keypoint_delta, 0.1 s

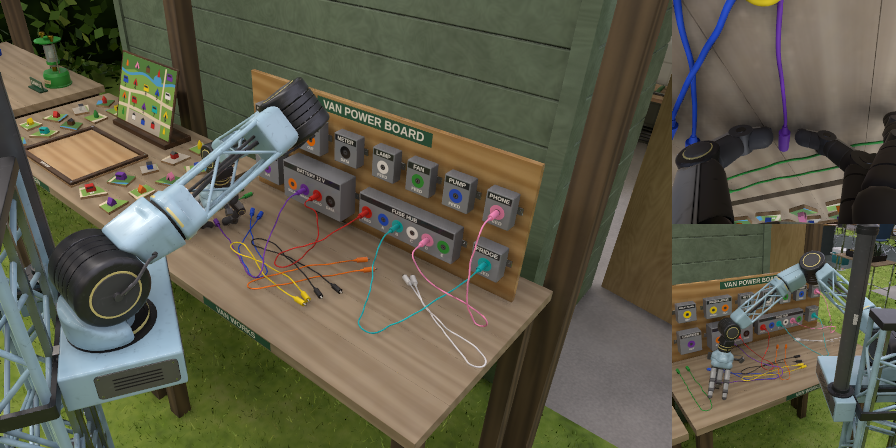R -360 981 1504, -16 97 19, -90 -6 -43, 26, tips 0 -25 157, 30 124 157, 0 24 160, -30 125 157. Base. Camera 985, 0 54 84, 100 -1 0

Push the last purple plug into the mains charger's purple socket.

R500503500490500495506500502t500504501i500500500m500495500r500500500 B500500500
